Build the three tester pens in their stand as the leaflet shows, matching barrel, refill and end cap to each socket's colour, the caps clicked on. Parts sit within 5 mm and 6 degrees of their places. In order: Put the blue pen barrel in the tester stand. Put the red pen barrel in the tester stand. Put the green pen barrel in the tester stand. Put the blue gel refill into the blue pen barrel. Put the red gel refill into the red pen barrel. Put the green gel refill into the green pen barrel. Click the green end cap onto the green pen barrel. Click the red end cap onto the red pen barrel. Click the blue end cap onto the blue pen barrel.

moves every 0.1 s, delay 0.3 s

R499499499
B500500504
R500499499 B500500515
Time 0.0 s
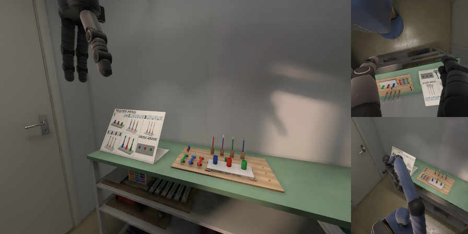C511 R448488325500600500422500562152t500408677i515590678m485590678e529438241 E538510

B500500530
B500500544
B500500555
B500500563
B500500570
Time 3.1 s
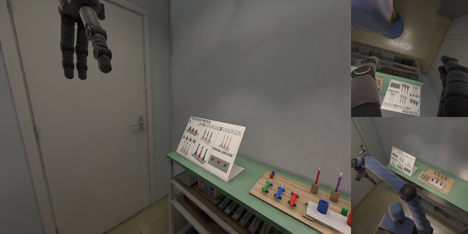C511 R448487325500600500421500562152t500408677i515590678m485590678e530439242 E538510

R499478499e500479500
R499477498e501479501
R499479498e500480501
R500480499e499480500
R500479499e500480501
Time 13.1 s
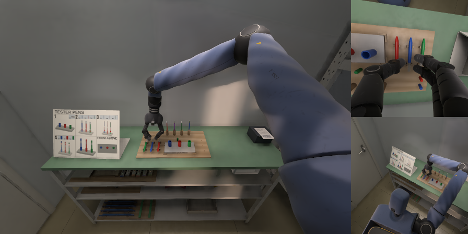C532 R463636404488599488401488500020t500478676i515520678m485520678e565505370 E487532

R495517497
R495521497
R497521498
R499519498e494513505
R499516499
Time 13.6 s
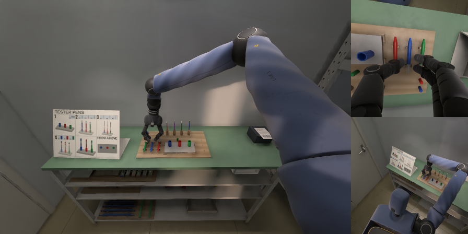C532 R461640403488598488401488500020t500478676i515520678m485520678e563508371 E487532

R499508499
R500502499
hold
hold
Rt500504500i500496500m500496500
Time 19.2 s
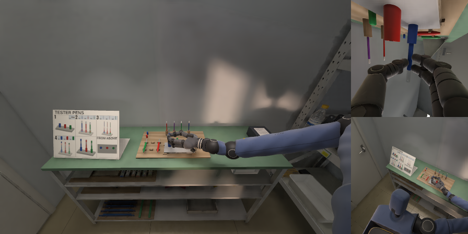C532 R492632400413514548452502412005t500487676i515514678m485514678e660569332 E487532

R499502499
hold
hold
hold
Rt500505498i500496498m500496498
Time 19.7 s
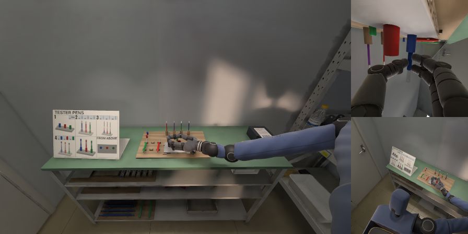C532 R492637399413514548452502412005t500487676i515514678m485514678e659571333 E487532

Rt500499500i500499500m500499500
Rt500498500i500502500m500501500
Rt500498500i500503500m500503500
Rt500497500i500504500m500504500
Rt500492500i500507500m500507500
Rm500505500
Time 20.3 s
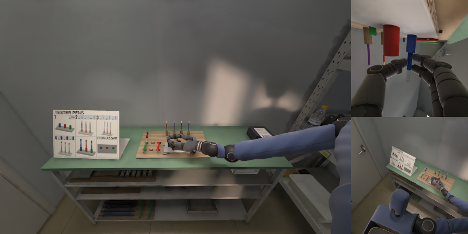C532 R492637399413514548452502412009t500484676i515515678m485516678e659571333 E487532

Rm500504500
hold
hold
hold
hold
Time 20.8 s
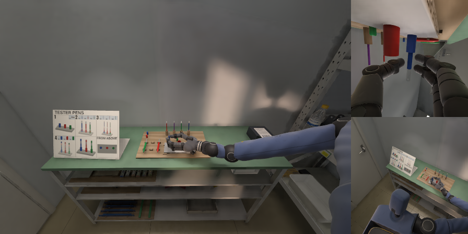C532 R492637399413514548452502412024t500476676i515522678m485522678e659571333 E487532

hold
hold
R508487494t500501500e510491490
R515476491498500499500t500505498i500497499m500497499e519485479
R513467492491498497500t500501500i500499500m500499500e525481472
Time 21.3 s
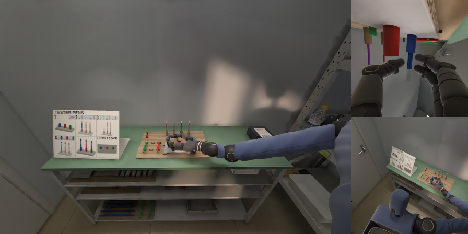C532 R492637399413514548452502412024t500476676i515523678m485523678e659571333 E487532

R506464495483496494500t500505499i500496499m500496499e520478476
R498467499478496491500t500508497i500494498m500494498e511477488
R491471502477497488500t500499500i500501500m500501500
R484478504476498486500t500501500i500499500m500498500
R479482506475501485500t500495503i500503502m500502502
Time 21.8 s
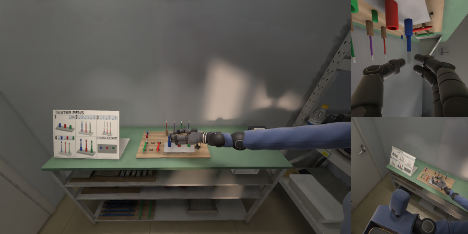C532 R497623397413526542454490412018t500480675i515520677m485520677e667564324 E487532

R475488506475503483500
R473490506475505481500t500497501i500501501e447453548
R474494506477507480500e440459548
R475496505480508480500
R476501504481509481500
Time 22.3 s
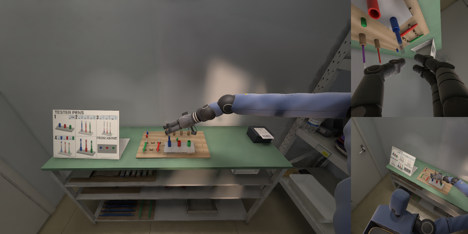C532 R488616399424561523447464423019t500479677i515521678m485520678e656547337 E487532

R477505504482511480500
R478509504483513479500
R480514503485515479500
R483519502486517479500e423481526
R486523502487518478500
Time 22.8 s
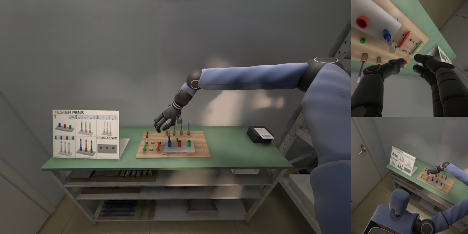C532 R477618402453588506423462449020t500478676i515521678m485520678e624528359 E487532

R489525501489519479500
R492528499491519480500e431496514
R494528499494517483500e437490508
R496525499497511489500e456499506
R498520499499505494500e478509505
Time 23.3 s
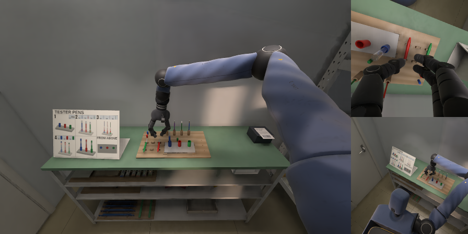C532 R472630403487599492402486485020t500478676i515520678m485520678e586520372 E487532

R500512499e489510504
Re496505502
R499498499500500500500
hold
hold
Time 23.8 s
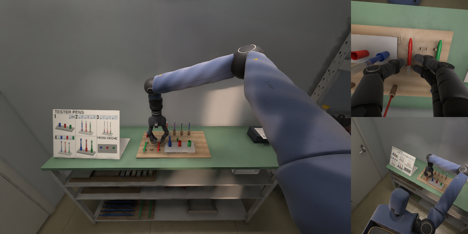C532 R472641403500599488400500499020t500478676i515520678m485520678e568520374 E487532

R499509498
R499519498
R500522499
R499517500e497511503
R499509499
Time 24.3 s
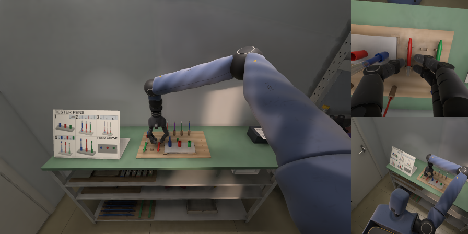C532 R472644403500599487400500499020t500478676i515520678m485520678e567521375 E487532

hold
hold
Rt500504500i500496500m500495500
Rt500505500i500495500
Ri500495500m500495500
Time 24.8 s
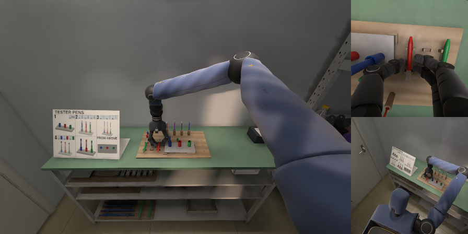C532 R471650403500599488400500499020t500478676i515520678m485520678e566525376 E487532

Rt500505500i500495500m500494500
Rt500505500i500495500m500494500
Rt500499500i500495500m500499500
Rt500503499i500498499m500497498
Rt500508497i500496498m500493497
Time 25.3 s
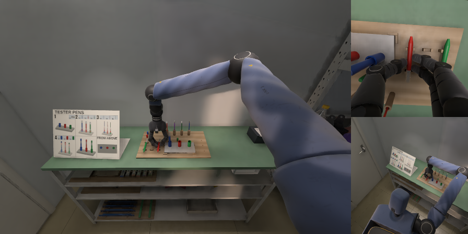C532 R471650403500599488400500499009t500483677i515515678m485515679e566525376 E487532

Rt500512495i500493496m500490496
Rt500512495i500492497
Rt500512495i500492497m500489496
hold
hold
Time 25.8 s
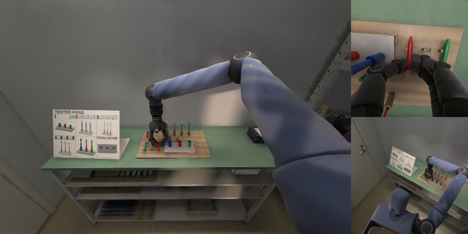C532 R471650403500599488400500499006t500485676i515513678m485514678e566525376 E487532

R499485498
R500470498501499501500
R501458498504493507500
R502456497506487513500e545481488
R504458497509483517500e558486485
R504462497511482519500e566497484
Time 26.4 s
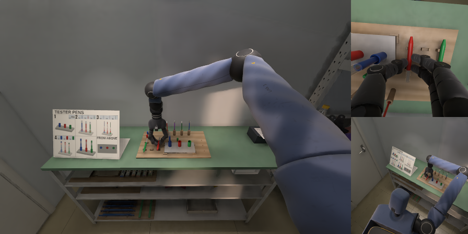C532 R472644403499599488400499499006t500485676i515513678m485513678e568522375 E487532

R506467495513483520500e570505481
R509470494514484520500e573512478
R512475491515485520500e574518474
R515479490516487519500e575521470
R519486487517488518500e573523466
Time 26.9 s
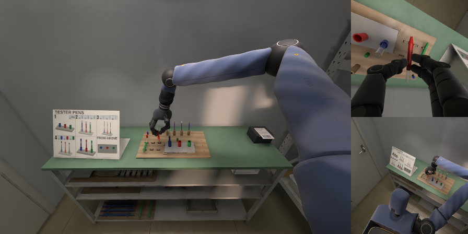C532 R473623402471596502409473467006t500485676i515513678m485513678e599515367 E487532

R521492487518490517500e570530464
R523497487518491517500e566542462
R525500489519492517500e566547457
R527501493521493517500e562549453
R529501496523494517500e558551449
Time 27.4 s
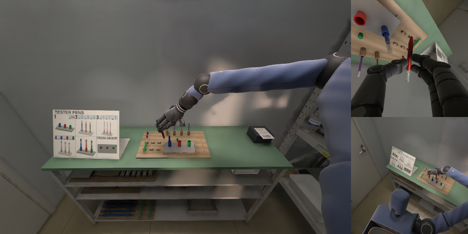C532 R481614397440578519431462438006t500485676i515513678m485513678e634525351 E487532

R531501501525496516500e550548449
R532503505526498515500
R531508508526500514500
R527519508524502513500
R521525507521502510500
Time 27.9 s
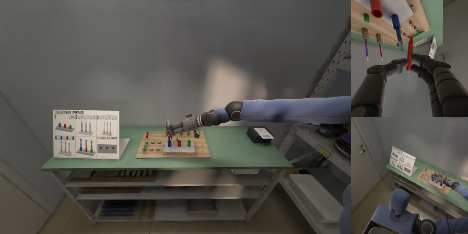C532 R495613395419546535450475417006t500485676i515513678m485513678e664548327 E487532

R513527504514502507500
R505522500507502504500
R500513498
hold
hold
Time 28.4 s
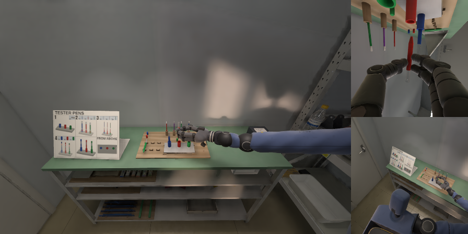C532 R507622400413514548451499413006t500485676i515513678m485513678e672565316 E487532

hold
R500505498501500499500e499498502
R500512498502500497500
R500516498
R499518498
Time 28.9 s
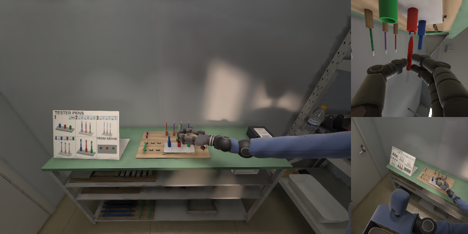C532 R508625400414512549450500413006t500485676i515513678m485513678e672568317 E487532

R499517499
R499514499
R500511498
R500506499
hold
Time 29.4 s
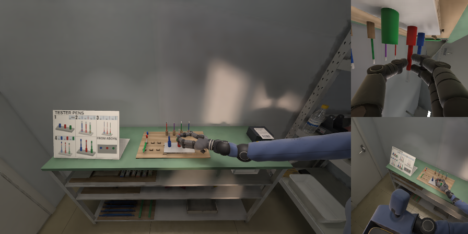C532 R508634400414513549450503413006t500485676i515513678m485513678e670570319 E487532

R499500499
hold
hold
Rt500509496i500494497m500493497
Rt500503499i500498499m500497499
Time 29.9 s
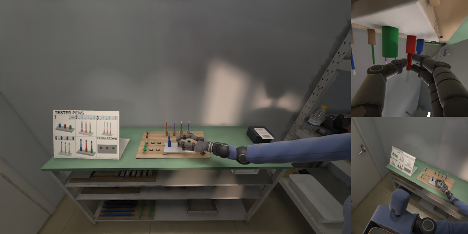C532 R508638399414513549450503413006t500485676i515513678m485513678e669571320 E487532

R499498499t500499500i500501500m500501500
Rt500498500i500502500m500502500
Rt500497500i500503500m500503500
Rt500496500i500504500m500504500
Rt500493500i500507500m500508500
Rt500495500i500506500
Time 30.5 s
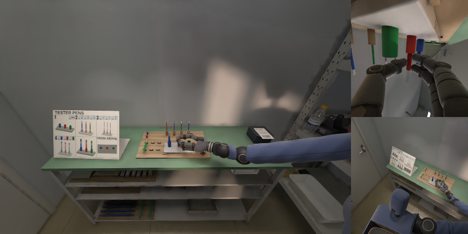C532 R508638400414513549450503413009t500483677i515515678m485515679e669571320 E487532

hold
Rt500499500i500502500
hold
hold
hold
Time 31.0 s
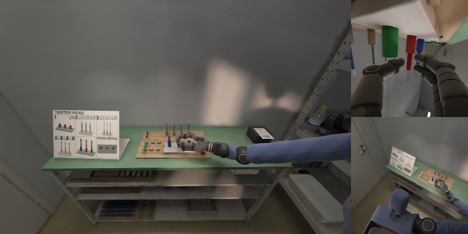C532 R508638400414513550450503413024t500476677i515522678m485523679e669571320 E487532

R508487494t500502499i500499500m500497499
R515474490499500499500t500506498i500496499m500495498
R513462491492498497500t500502499i500499499m500497499
R506454495485496496500t500505499i500496499m500496499e517483472
R498454500480495493500t500508497i500494498m500494498
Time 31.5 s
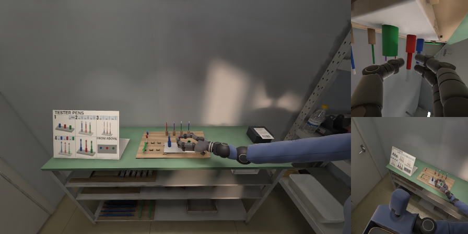C532 R509636399414513550450503413024t500476676i515523678m485523678e671570318 E487532

R489461504478496491500t500509497i500493498m500493498
R480466508477497489500t500495502i500502501m500503501
R472482510476498487500
R466495513476500485500i500505502e461468556
R464503513477502484500
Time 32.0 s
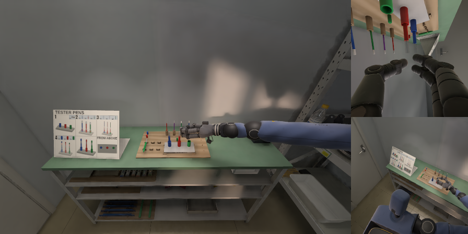C532 R511615398414533539454483413007t500486673i515516676m485515676e676560310 E487532

R466506511479504484500
R468508508481505483500
R469509506482506483500
R469510505483508483500e435471546
R468510504485509482500e433469542
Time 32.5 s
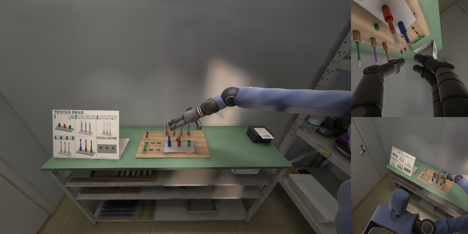C532 R496614403426565519446460426020t500478676i515520678m485520678e655544337 E487532

R468510503486510482500e427473539
R467510502487511482500e426478535
R467511500488512483500e425481530
R467511498489512483500
R466511496491513483500
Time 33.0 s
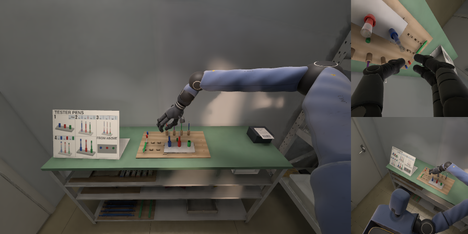C532 R480621406452587504424460449020t500478676i515520678m485520678e622530360 E487532

R464512495492514482500
R464515494493515483500
R462519493494515484500e418502510
R463523493496515485500e420506506
R472524494498510489500e439505502
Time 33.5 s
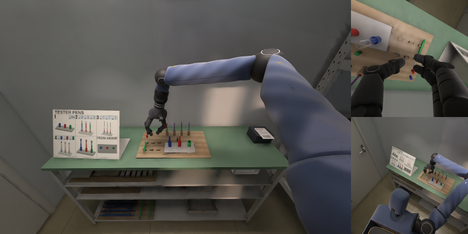C532 R464628405480598493405479476020t500478676i515520678m485520678e581522373 E487532

R484521496499505494500e463500499
R494512498e483499499
Re495501500
hold
hold
